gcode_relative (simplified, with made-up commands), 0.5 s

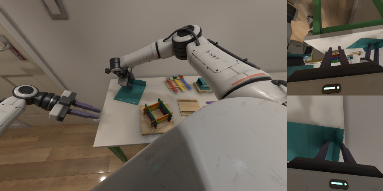R 624 -287 32, 35 -43 -83, 51 -66 56, 51. L 479 0 61, -41 -67 -62, 85 -52 0, 26. Base. Head -35 48. Camera 132 -45 487, 55 -39 -74, -58 -82 0

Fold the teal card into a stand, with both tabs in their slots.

T1 G91 G1 X2.4 Y-0.8 Z12.2 A-0.6 B-0.5 C-0.1 S43.7
